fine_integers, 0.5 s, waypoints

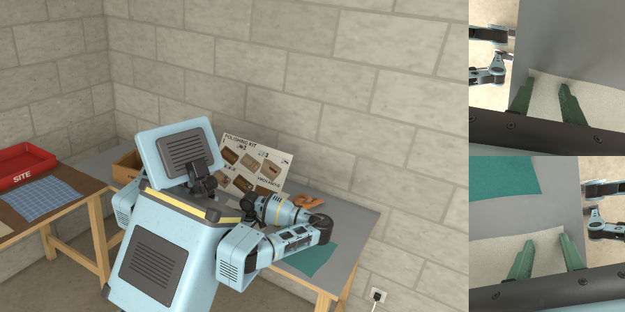R 355 -109 13, 0 0 -100, -100 1 0, 39. L 355 108 13, 1 1 -100, 100 0 1, 39. Base. Camera -798 -701 1137, 76 45 -48, 53 -84 6
35548,-10939,1327,-22133,22269,-44,3890,35512,10819,1345,22186,22175,200,3861,0,0,0

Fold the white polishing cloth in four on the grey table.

35568,-10947,1173,-22233,22170,-52,2900,35443,10825,1154,22154,22160,261,2965,-16,41,2
